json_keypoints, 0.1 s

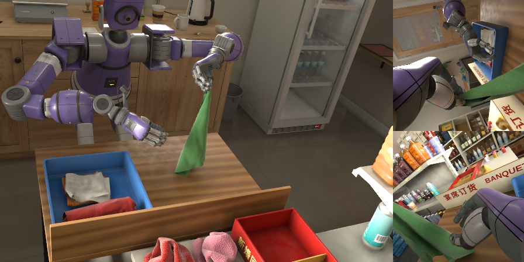R 527 68 170, 0 92 -40, 100 0 0, 21, tips 15 29 124, 21 65 125, 4 65 125, -13 67 122. L 515 214 326, 89 -10 -44, 11 99 0, 0, tips 14 -41 125, 20 -51 126, 4 -47 125, -12 -47 121. Base. Camera 1634 -404 927, -75 41 -52, 39 91 16
{"right": {"points": [527.7, -42.0, 217.2, 506.9, 68.1, 169.6, 547.9, 68.2, 169.7], "thumb": [15.0, 29.4, 123.6], "index": [21.2, 65.4, 124.6], "middle": [4.1, 65.4, 124.5], "ring": [-12.7, 67.2, 121.7]}, "left": {"points": [407.3, 226.2, 378.7, 515.7, 224.2, 326.4, 513.5, 204.3, 326.4], "thumb": [14.0, -40.9, 124.7], "index": [20.1, -50.9, 125.8], "middle": [4.1, -46.6, 125.1], "ring": [-12.5, -47.2, 121.1]}, "base": [0.0, 0.0, 0.000]}

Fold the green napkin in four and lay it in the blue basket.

{"right": {"points": [513.2, -26.1, 199.1, 505.3, 85.5, 153.6, 532.6, 84.2, 153.7], "thumb": [15.6, 35.3, 122.0], "index": [20.7, 62.3, 124.2], "middle": [4.1, 63.9, 124.6], "ring": [-12.7, 67.1, 121.7]}, "left": {"points": [407.2, 226.2, 378.7, 515.7, 224.2, 326.4, 513.5, 204.3, 326.4], "thumb": [16.8, -60.8, 116.7], "index": [19.5, -38.6, 121.1], "middle": [4.6, -42.1, 122.4], "ring": [-12.5, -47.5, 121.1]}, "base": [0.0, 0.1, 0.000]}
